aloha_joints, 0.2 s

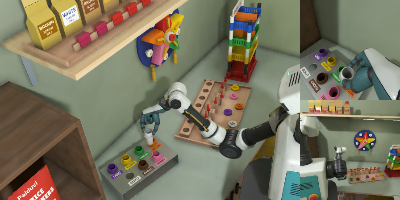R joints 37 7 101 24 -94 26, 593 -188 192, 5 46 -88, 99 -12 -1, 20, tips 15 22 124, 15 68 125, 7 45 62, -10 43 56, -22 42 51. Torso joints 355. Base. Camera 119 746 1250, 33 -69 -65, -93 -35 -10
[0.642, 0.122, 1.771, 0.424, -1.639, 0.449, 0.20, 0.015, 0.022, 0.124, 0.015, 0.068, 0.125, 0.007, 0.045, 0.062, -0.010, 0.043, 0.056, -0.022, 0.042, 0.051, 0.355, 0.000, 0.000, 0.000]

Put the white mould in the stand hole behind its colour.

[0.698, -0.008, 1.688, 0.368, -1.641, 0.344, 0.04, 0.017, 0.035, 0.122, 0.017, 0.056, 0.122, 0.007, 0.045, 0.062, -0.011, 0.043, 0.055, -0.022, 0.042, 0.051, 0.355, 0.000, 0.000, 0.000]
